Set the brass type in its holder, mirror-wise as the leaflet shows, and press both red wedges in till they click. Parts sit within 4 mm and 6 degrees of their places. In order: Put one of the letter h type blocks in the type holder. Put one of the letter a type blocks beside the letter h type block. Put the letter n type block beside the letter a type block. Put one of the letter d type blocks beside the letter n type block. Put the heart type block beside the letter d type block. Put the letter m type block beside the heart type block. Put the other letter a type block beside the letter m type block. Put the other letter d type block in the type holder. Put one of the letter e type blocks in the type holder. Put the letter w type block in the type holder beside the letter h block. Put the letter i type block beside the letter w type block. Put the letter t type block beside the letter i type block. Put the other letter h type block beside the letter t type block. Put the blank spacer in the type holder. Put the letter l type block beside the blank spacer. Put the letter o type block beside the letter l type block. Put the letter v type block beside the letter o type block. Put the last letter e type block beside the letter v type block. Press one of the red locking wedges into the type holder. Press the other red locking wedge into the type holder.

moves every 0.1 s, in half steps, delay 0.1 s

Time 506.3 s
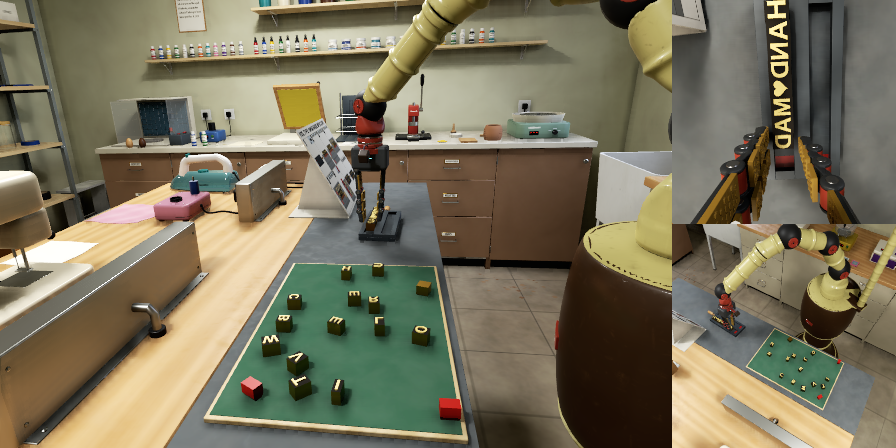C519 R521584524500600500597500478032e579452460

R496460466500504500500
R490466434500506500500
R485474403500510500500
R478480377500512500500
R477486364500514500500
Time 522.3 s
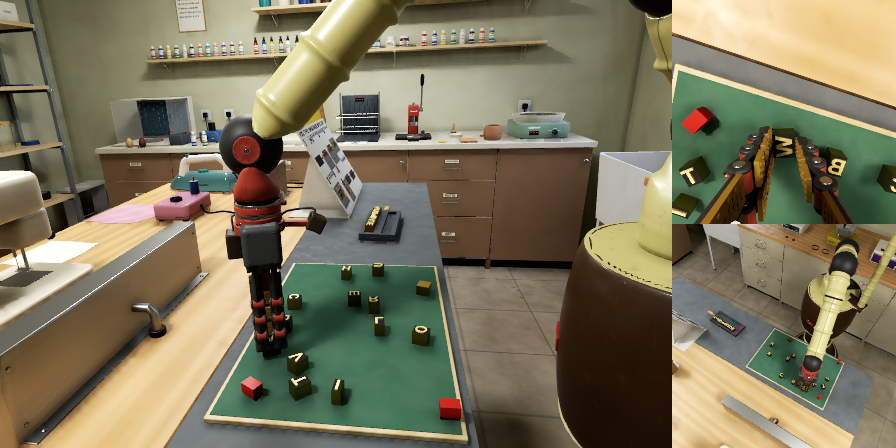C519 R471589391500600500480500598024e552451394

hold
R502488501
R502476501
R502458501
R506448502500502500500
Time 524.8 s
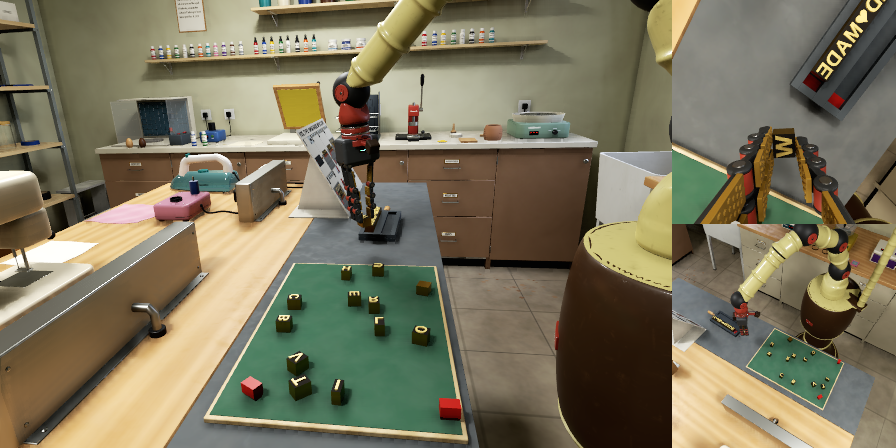C519 R516576500508600503592491538024e576442442

R553500631503544493500
R554502629503544493500
R554506629504542491500
R553508627504540491500
R548510616503536493500
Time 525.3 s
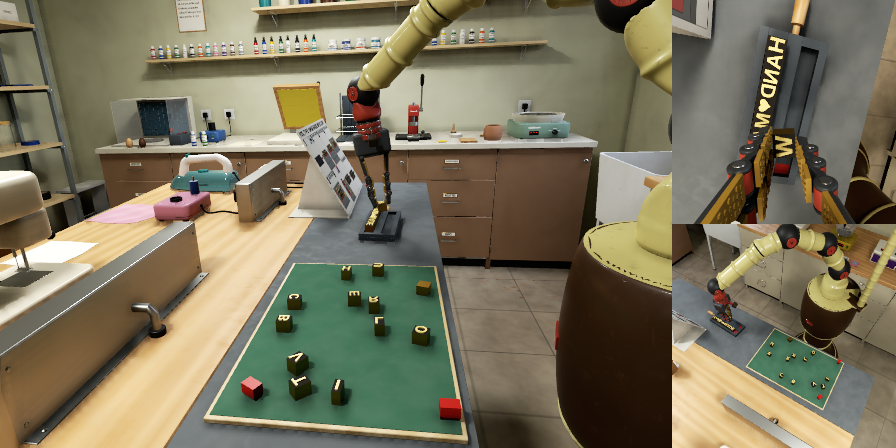C519 R531578537517599498599483496024e578457466

R541512598503532493500
R529510568502522494500
R517508539501514496500
R507502516
hold
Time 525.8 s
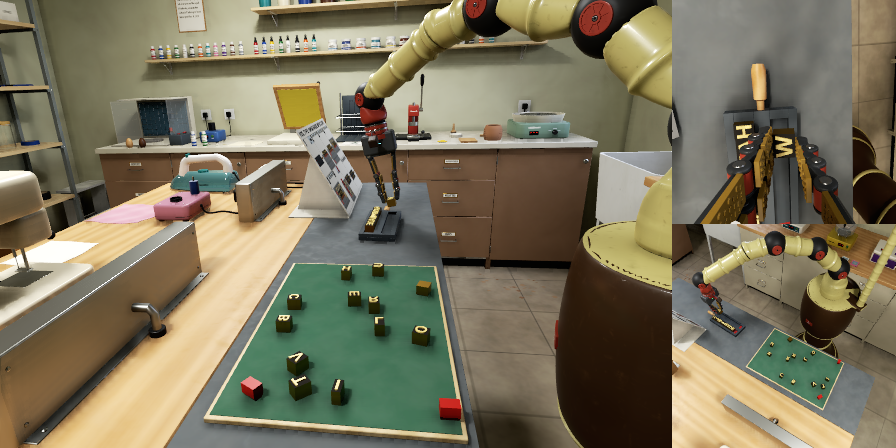C519 R538581554520598495595479478024e579468477

R501494498
hold
hold
hold
R500496496
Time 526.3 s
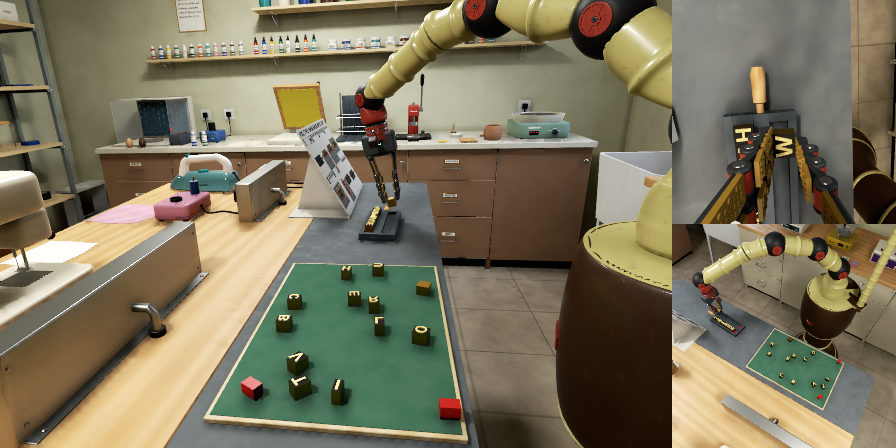C519 R538581554520598495595479478024e579469477

hold
hold
R500494496
hold
hold
R501508496
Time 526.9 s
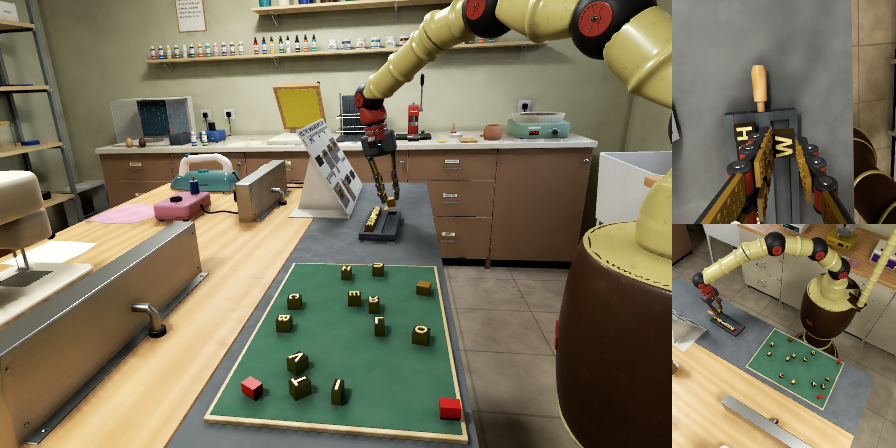C519 R538581553520598495595479479024e579469477

R504518495
R504522495
R501516496
R501510496
R499506497
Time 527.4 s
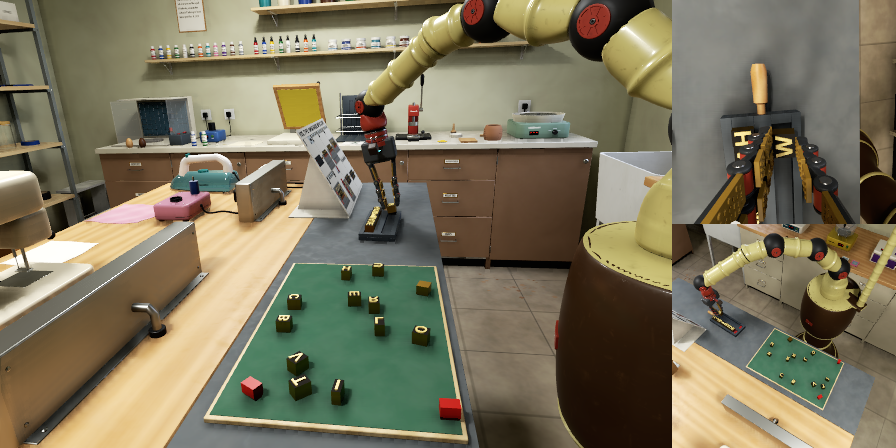C519 R538586553520598495595479479024e578471478

R498502499
R496502499500502504500
R501502496503502514500
R506502496506500522500
R508502497509500527500
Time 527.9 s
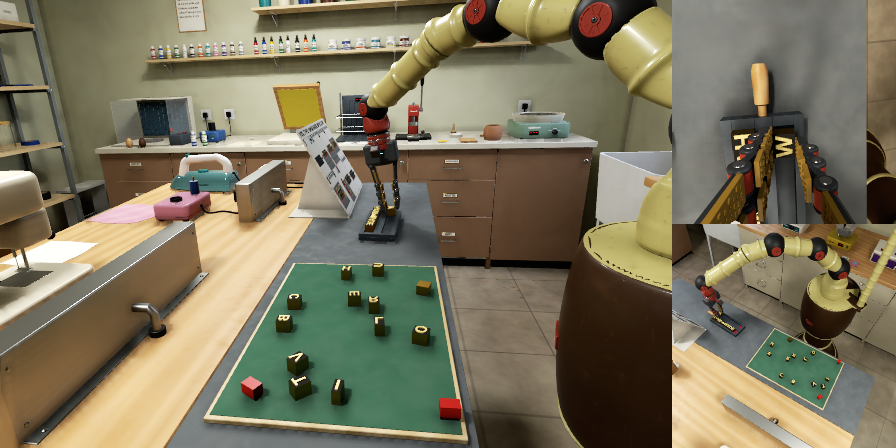C519 R538588553514599496596485478024e579471478

R509502499507500526500
R507500503
R504498506500500504500
hold
R502498501
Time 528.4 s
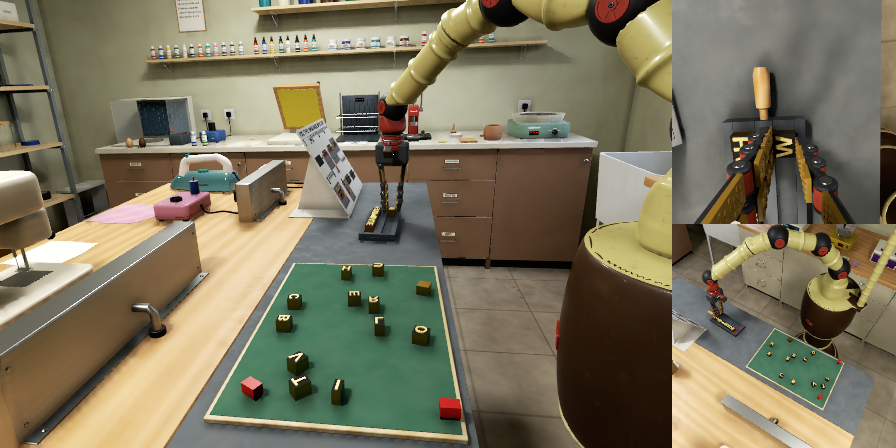C519 R540589554500600500597500478024e586464477

hold
hold
R503500499500500500514
R503500499500500500508
hold
hold
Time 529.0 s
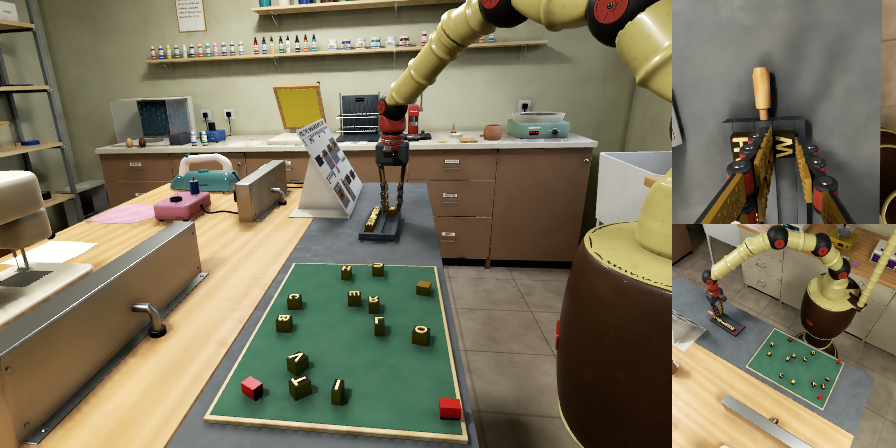C519 R540589554500600499597500478024e586464477

hold
R501494496
R502492494502500501500
hold
R501496496
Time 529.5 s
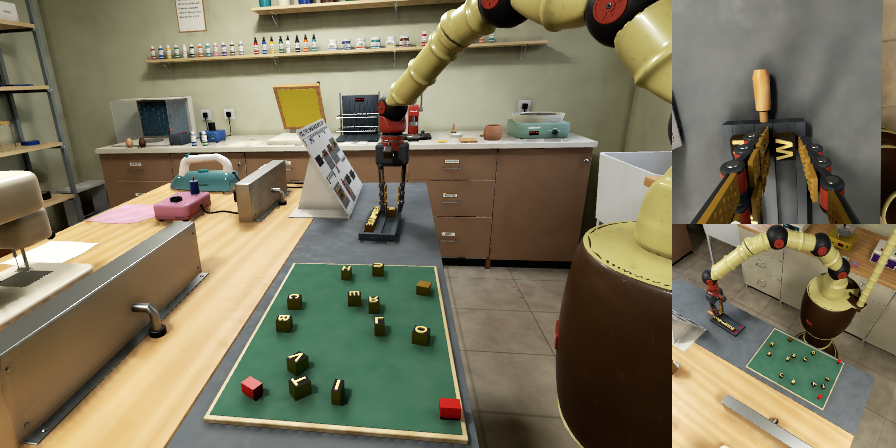C519 R540589554500600500597500478032e586464477

hold
hold
R501488498
R501478496
R501466496
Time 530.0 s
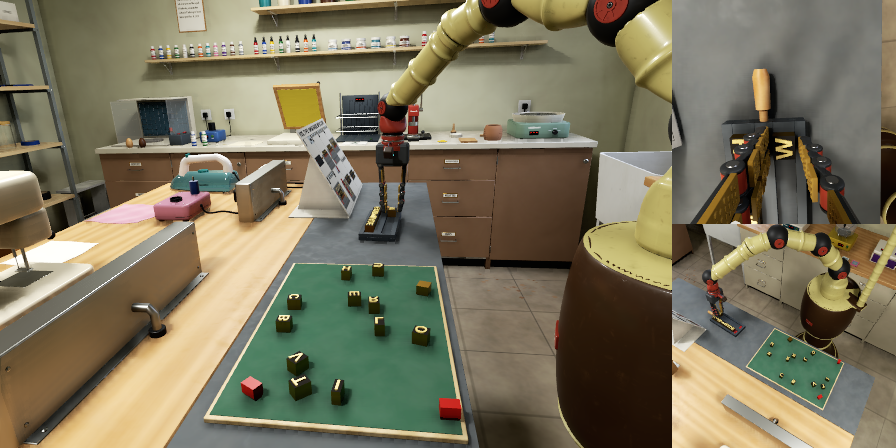C519 R540589554500600500597500478032e587464477

R500460494500500500504
R498458484500498500500
R494460467500494500500
R486466438500490500500
R478470414500486500500
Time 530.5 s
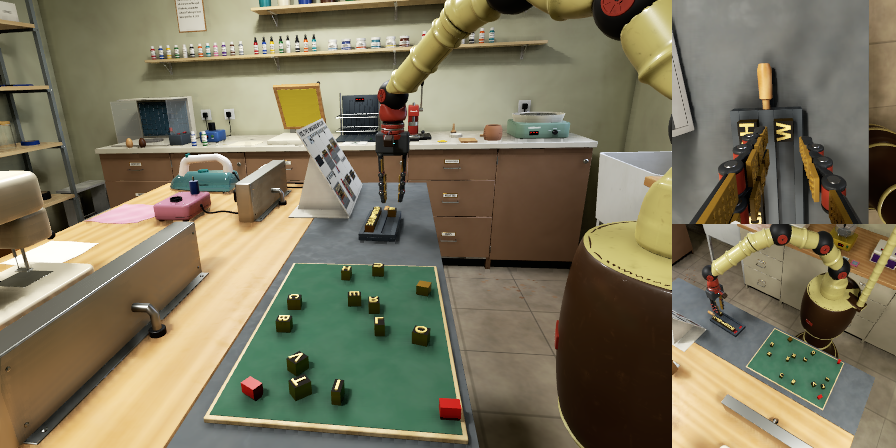C519 R539580551500600500598500479036e588458473

R472480387500480500500
R469486373500478500500
R467494366498476499500
R469496367498474499500
R468498369498472499500
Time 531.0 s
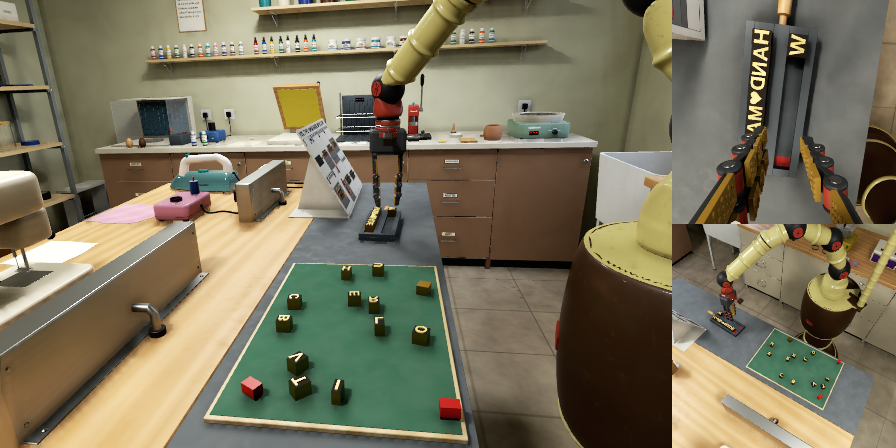C519 R531576520500600501600500499036e586443453

R466498368498472499500
R466496368498472499500
R467496366498472499500
R466496368497470501500
R466498368497468501500
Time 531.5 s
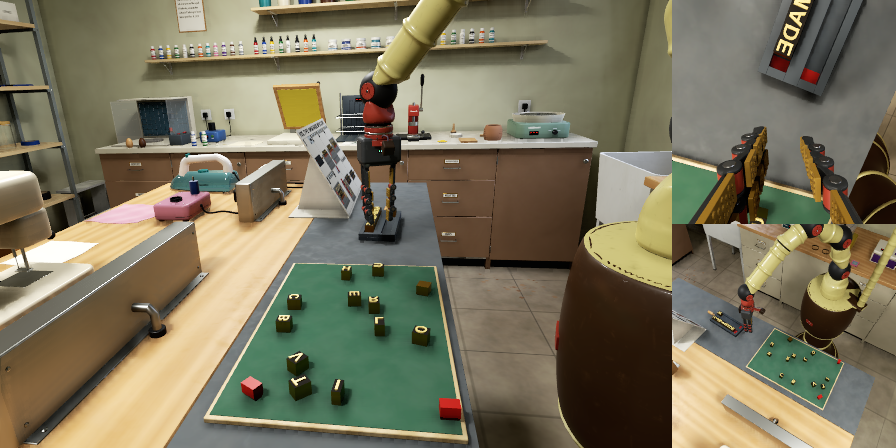C519 R523576490500600501598499522036e584437438

R466498368497466501500
R468498369498466499500
R468498369497466501500
R466496370497466501500
R468496371497466501500
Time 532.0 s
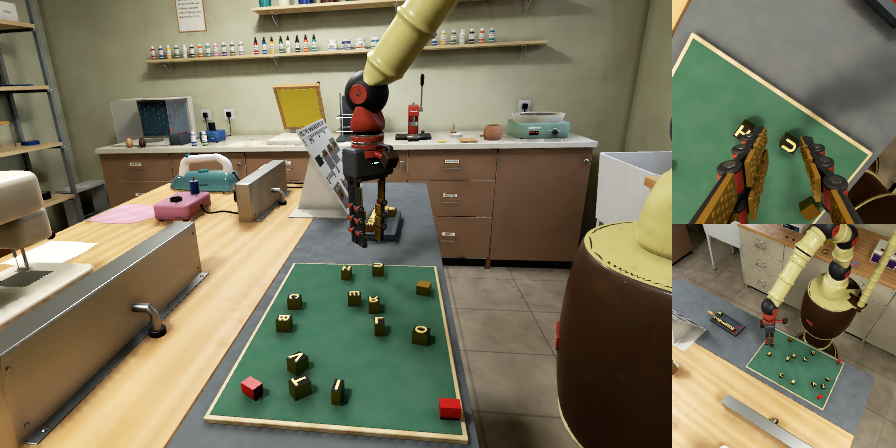C519 R513576452500600501585499552036e581432419

R468496371497464501500
R468498371497464501500
R468498371498464499500
R468498371496464499500
R466496370496464500500
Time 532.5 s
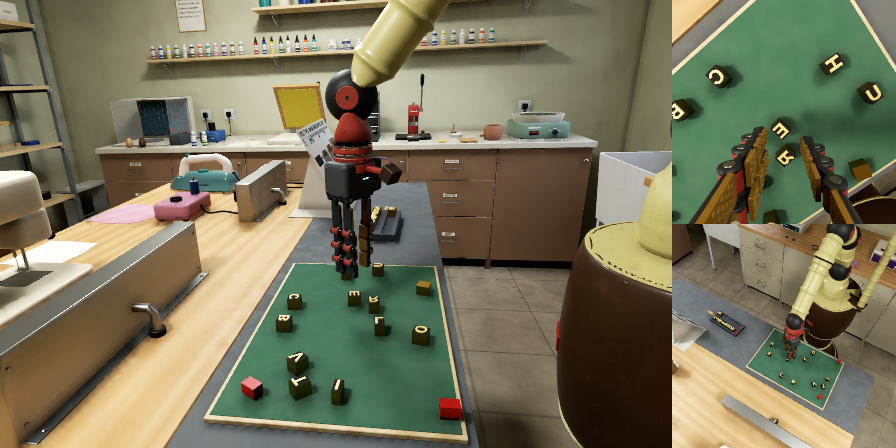C519 R505576422500600502567499574036e578432407

R466498370497464501500
R466502370497466501500
R466508370497466501500
R467512373497468501500
R471514383497470501500
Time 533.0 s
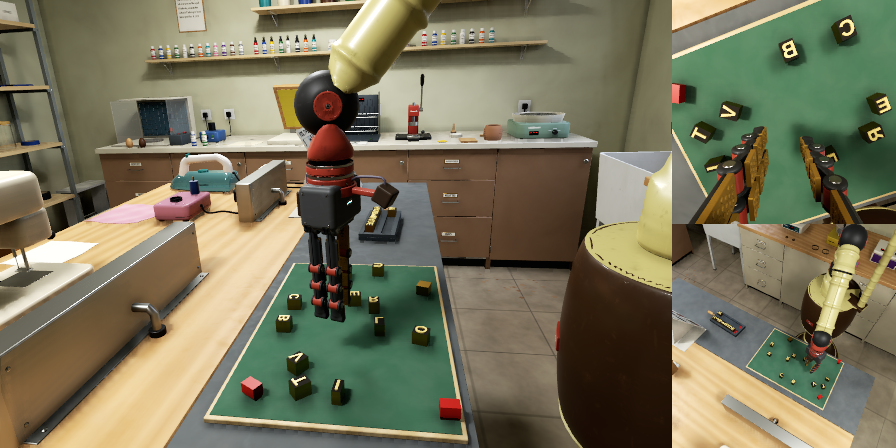C519 R495578385500600501538498592036e570436390

R475514400497476501500
R481512428497482501500
R488510454497490501500
R495504481
R500500496497498501500
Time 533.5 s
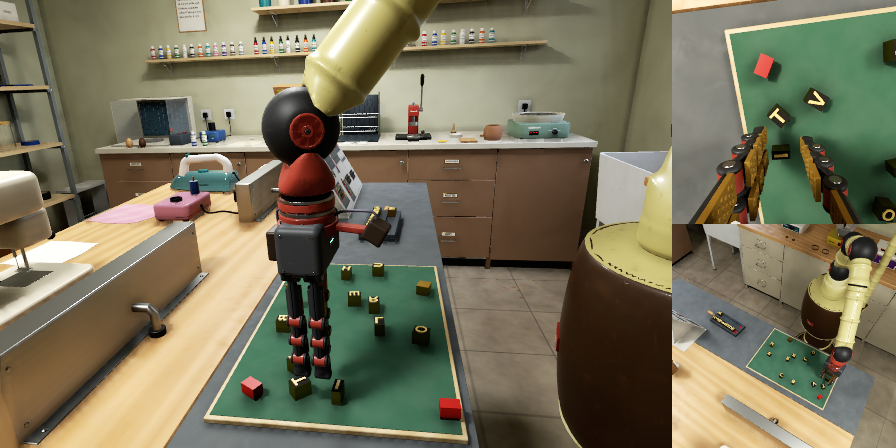C519 R490582366501600501523498597036e566440382

R502496501
hold
hold
hold
hold
R503496503
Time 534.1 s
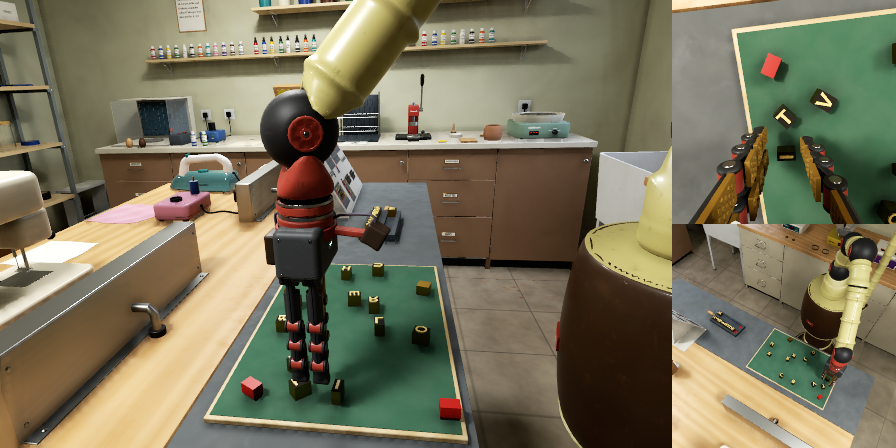C519 R490582365500600500522500598036e566441382

hold
hold
hold
R518502499
R531506497
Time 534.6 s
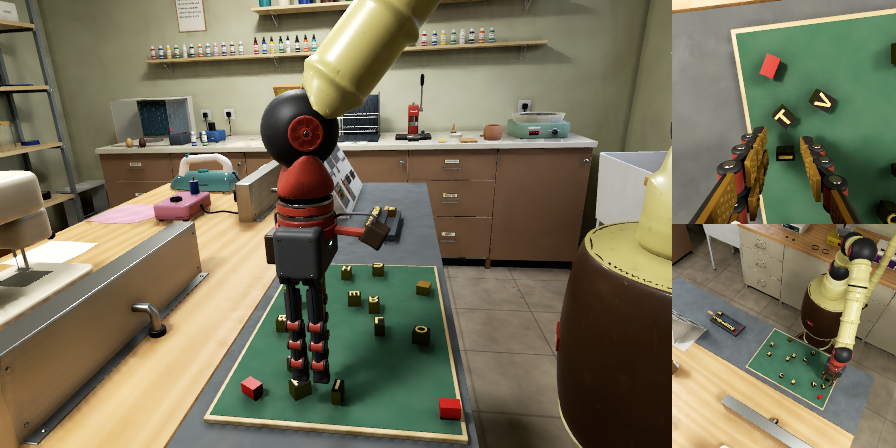C519 R491582365500600500522500598036e566440382

R536512495500502500500
R529514497
R520522499
R508524501500500500482
R504520501
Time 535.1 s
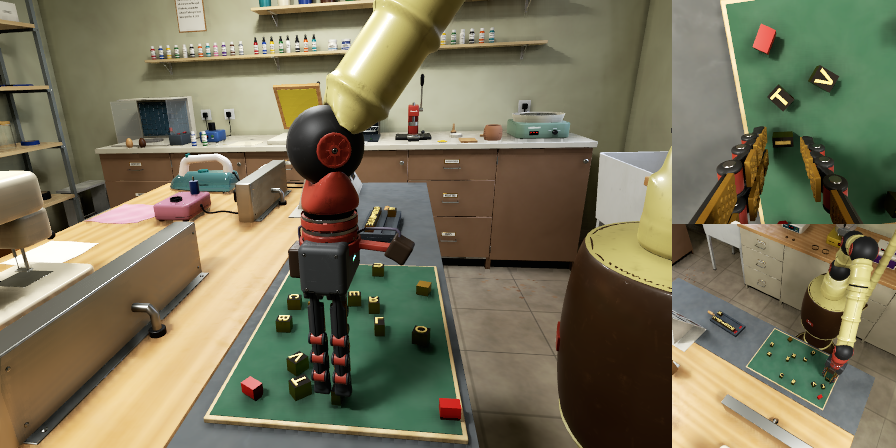C519 R496588364500600500523499597036e567441381

R502510501
hold
hold
hold
hold
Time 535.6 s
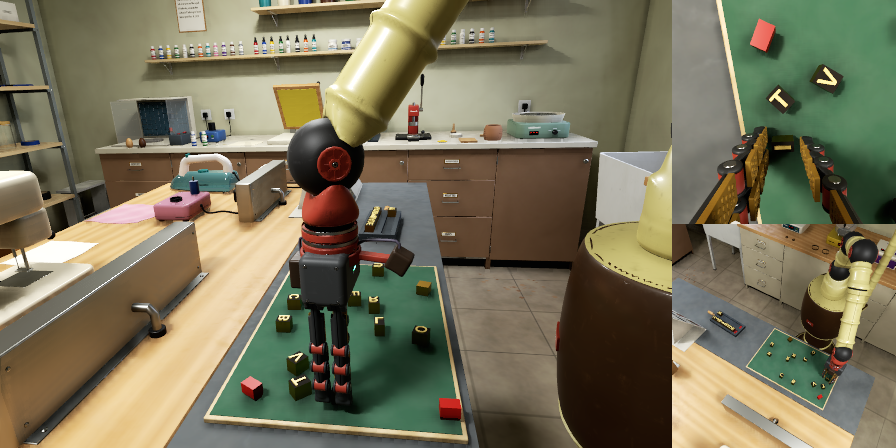C519 R496589364500600500523500597029e566442380

hold
hold
R502486501
R504476500
R504460500
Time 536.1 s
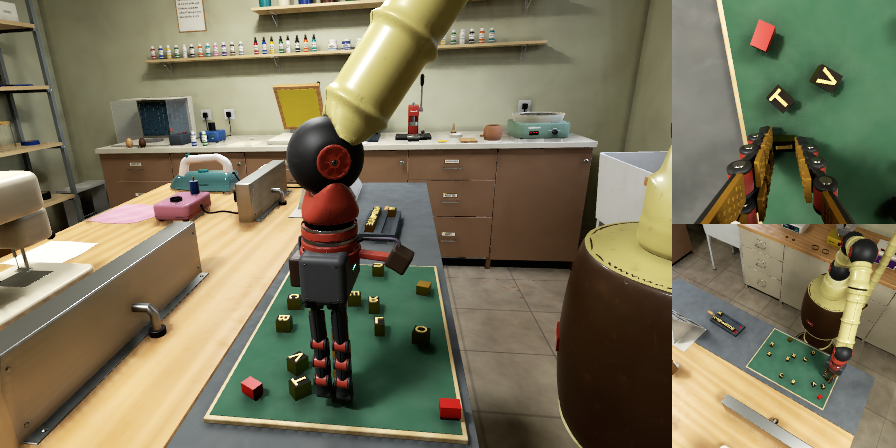C519 R496588364500600500523500597023e566442381

R505450504
R505450515499504502500
R509462532498508499500
R514472562500516500500
R520478590501522498500
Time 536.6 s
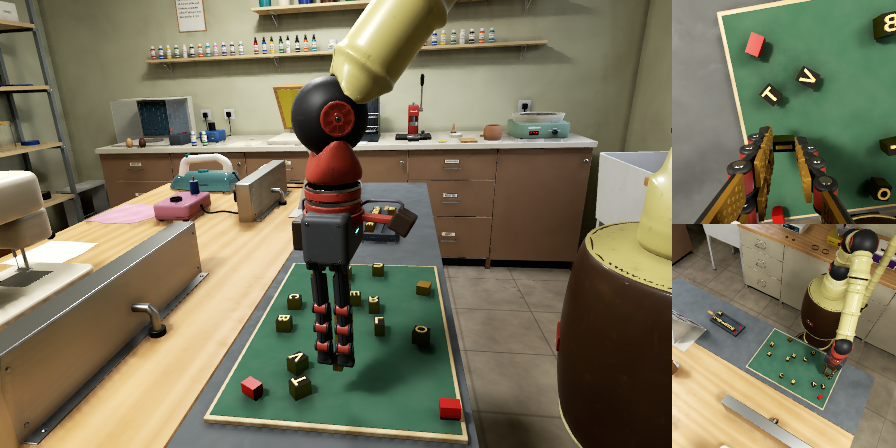C519 R498578368500600500527500596023e572436383

R527484616500528500500
R532488631503534499500
R533492638503536499500
R531494637504538500500
R531498637505538498500
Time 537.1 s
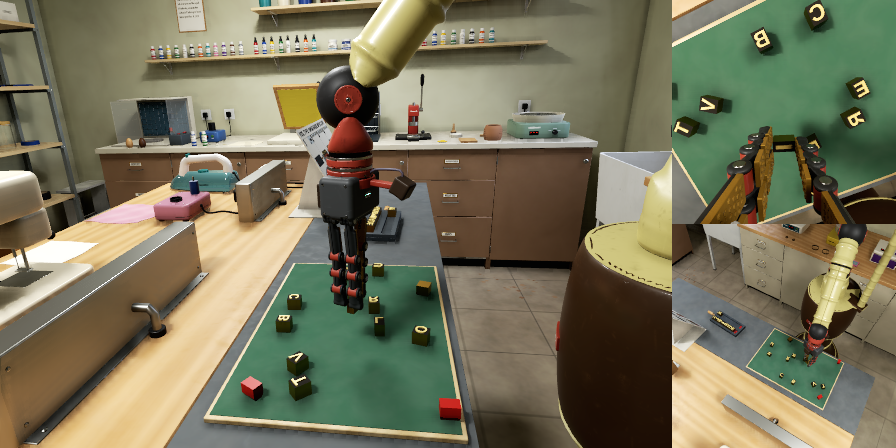C519 R504576400500600499552501585023e578431397

R531498637505538498500
R531498637503538497500
R531496637505538498500
R533496638506538496500
R533496638506538496500
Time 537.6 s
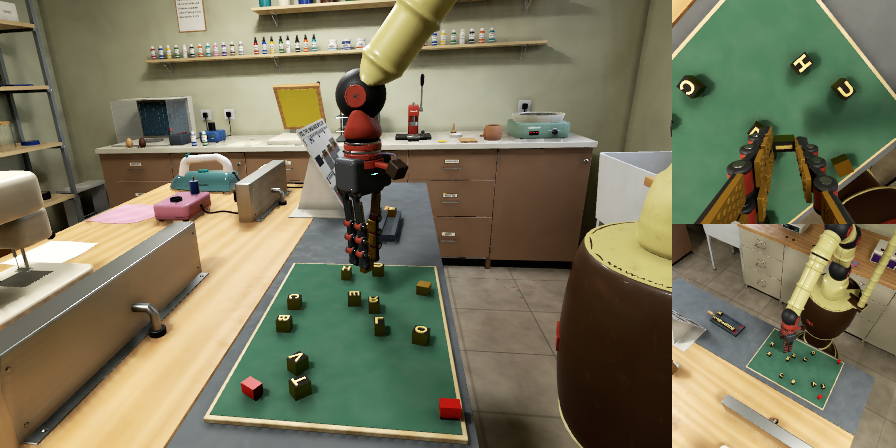C519 R512576435502600501578498563023e581431412

R531496637504538495500
R531496637504538495500
R531498639504536495500
R531498639504534495500
R531498637505534493500
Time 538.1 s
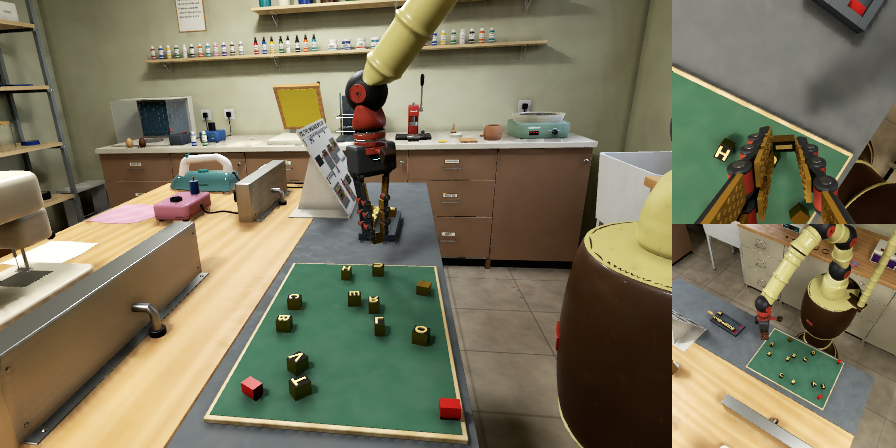C519 R520576471507600501594494534023e581434428

R531496637505534493500
R531496637505532493500
R531496639505530493500
R531500637503528493500
R529502637503528493500
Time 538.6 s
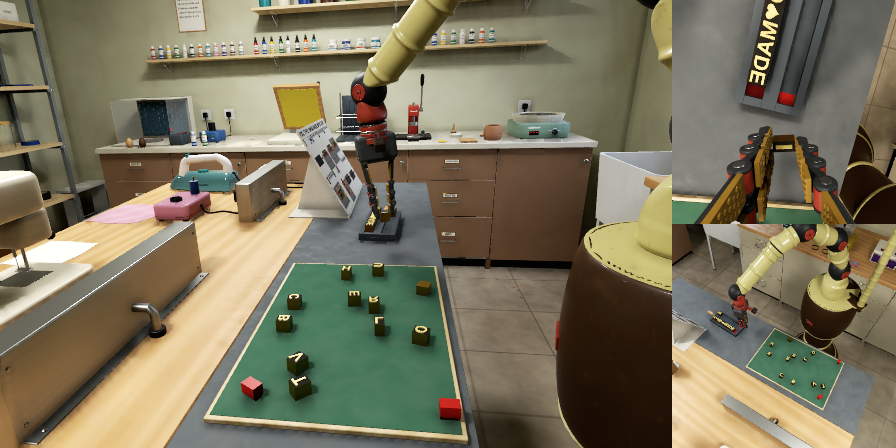C519 R528576506512599500599488505023e581442446

R529506637503528493500
R530510635501526492500
R528514623501522492500
R523514604502518494500
R516510573504512495500
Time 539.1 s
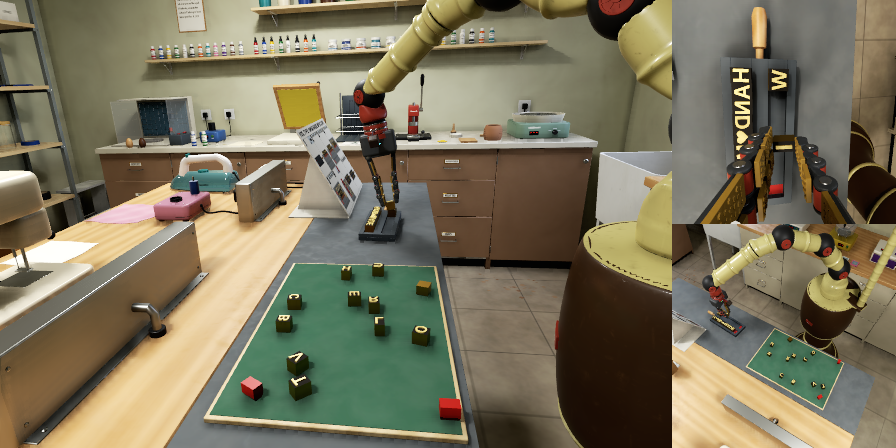C519 R536580543519598495596480482023e579461471

R509508542503508497500
R502502516
R501498503
hold
hold
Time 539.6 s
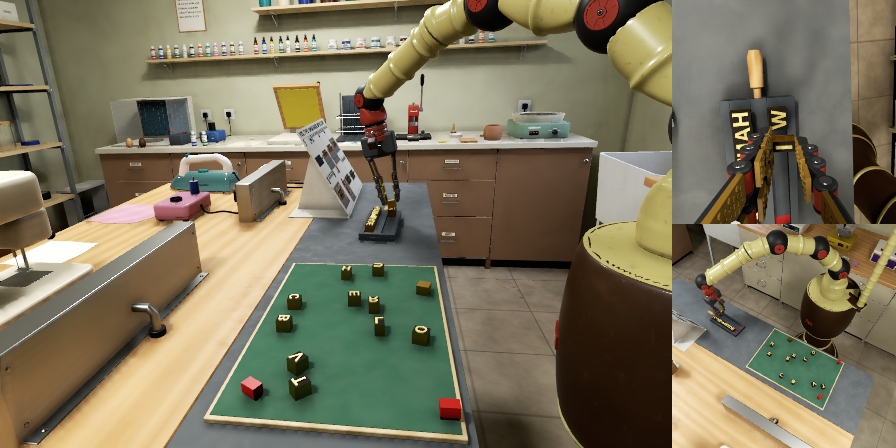C519 R538581549520598495595479478023e579466474

hold
hold
R500496496
hold
R500496496
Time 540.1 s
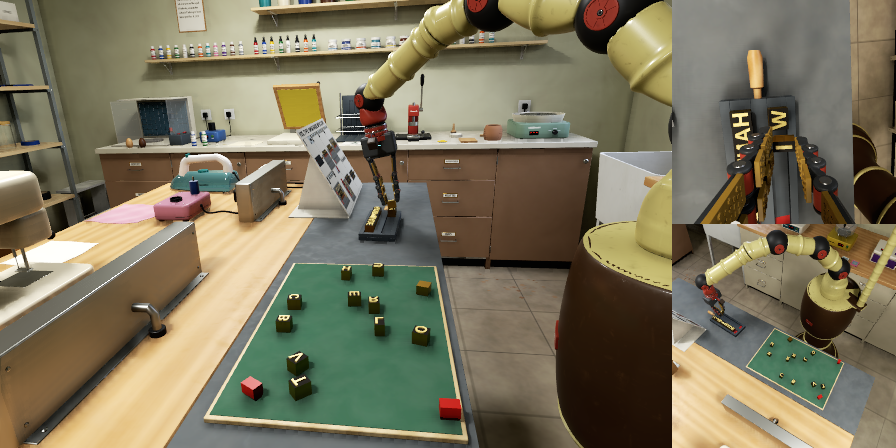C519 R537581549520598495595479478023e579466475

hold
hold
R500506496
R498516495
R500522496
R501516498500500500500
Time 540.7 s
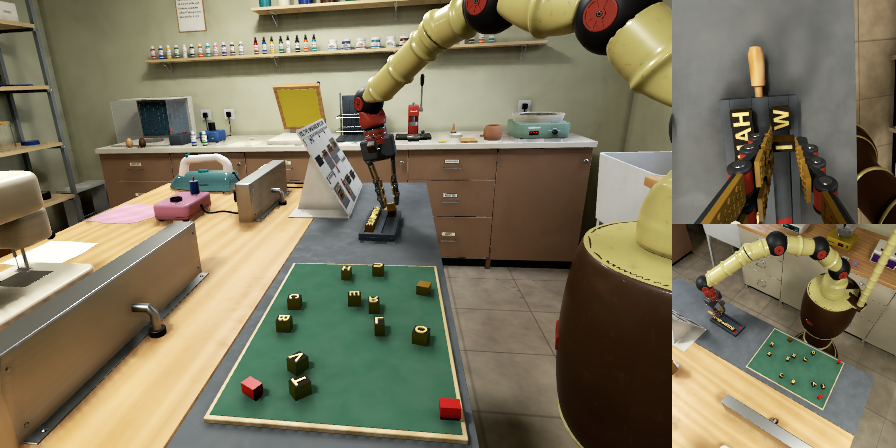C519 R537584548520598495595479478023e578467475

R501510498
R500506496
R497502497501500503500
R497502497502500505500
R501502498503500514500
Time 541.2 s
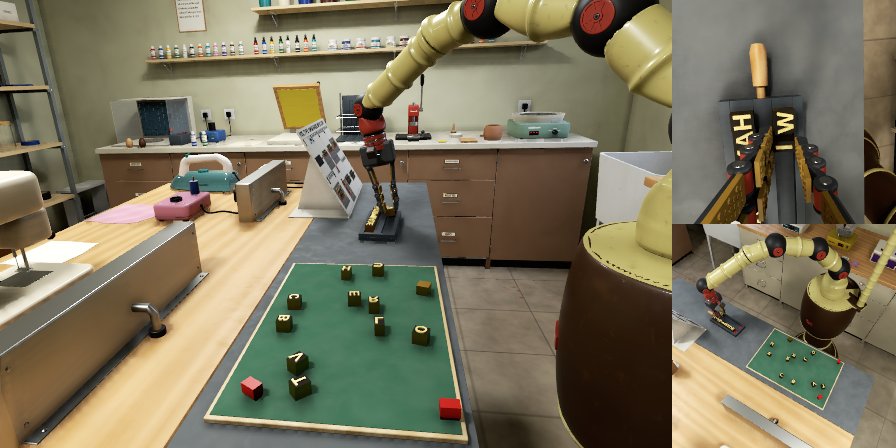C519 R537587549520598495595480478023e578469476

R505504498506500522500
R507502499507500526500
R508502497507500526500
R507500499504500517500
R504498501
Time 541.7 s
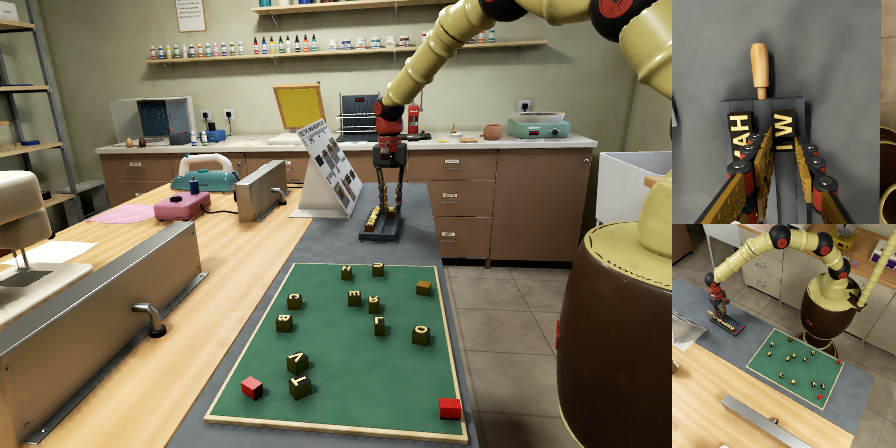C519 R539589548500600500597500478023e586461473

R500498500498500499500
hold
hold
R501498498502500501515
R501498498502500501508
